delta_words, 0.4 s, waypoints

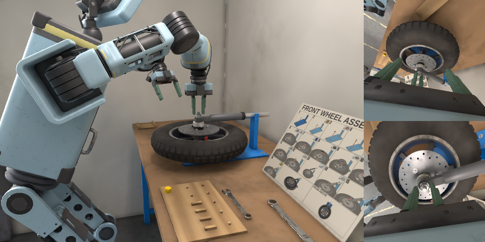R 68 240 1112, 0 100 0, 99 0 16, 29. L -57 189 1241, 35 86 -36, 72 0 70, 110. Base. Camera 449, 0 25 97, 100 2 0

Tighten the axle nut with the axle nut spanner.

R right 17 up 25 near 39 tipaway 0 open 2 L right 0 B500500500
